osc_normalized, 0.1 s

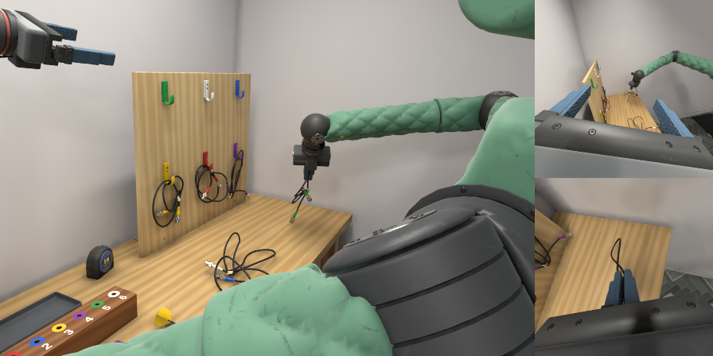R 786 -465 183, 40 -40 -82, -70 -71 1, 4. L 709 243 538, 18 -98 -7, -94 -15 -31, 110. Base. Camera -21 514 522, 69 -67 -27, -69 -72 5

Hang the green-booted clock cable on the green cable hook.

[0.000, 0.051, 0.053, 0.005, 0.001, 0.111, 1.00, 0.000, 0.000, 0.000, 0.000, 0.000, 0.000, -1.00, 0.000, 0.000, 0.000]
